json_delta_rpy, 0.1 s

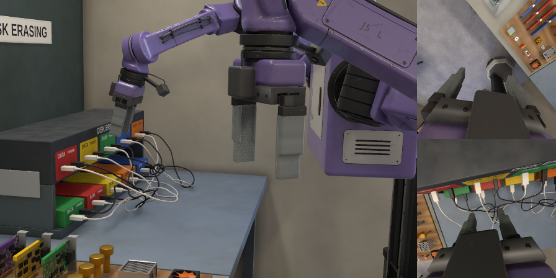R 597 -173 1089, 26 -3 -97, -12 -99 0, 50. L 256 523 1161, 0 0 -100, 48 -88 0, 94. Base. Camera 281 1201 1292, 7 -99 -16, -100 -7 2

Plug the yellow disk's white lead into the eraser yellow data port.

{"right": {"position": {"x": -23.6, "y": -3.5, "z": 10.4}, "rotation": {"roll": 0.0, "pitch": -0.2, "yaw": 0.0}, "grip": 0.57}}
